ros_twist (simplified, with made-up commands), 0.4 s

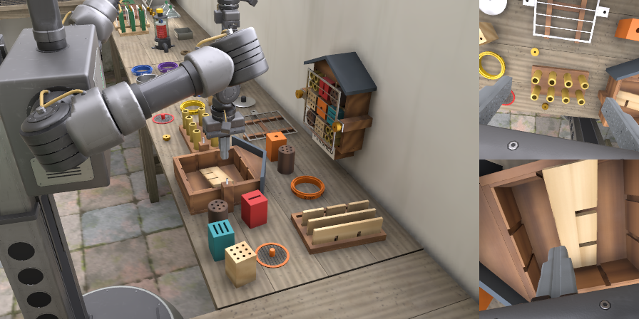R 436 47 912, 0 0 -100, -99 -11 0, 0. L 521 359 1127, 0 0 -100, 0 -100 0, 110. Base. Camera 231 -1013 1585, 19 82 -54, 97 -23 0

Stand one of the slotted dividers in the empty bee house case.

right_twist: {linear: {x: -0.008, y: -0.014, z: -0.001}, angular: {x: -0.11, y: -0.01, z: -0.01}}
right_gripper: {position: 0.013}
left_twist: {linear: {x: 0.000, y: 0.000, z: 0.000}, angular: {x: 0.00, y: 0.00, z: 0.00}}
left_gripper: {position: 0.110}
cmd_vel: {linear: {x: 0.000, y: 0.000}, angular: {z: 0.000}}
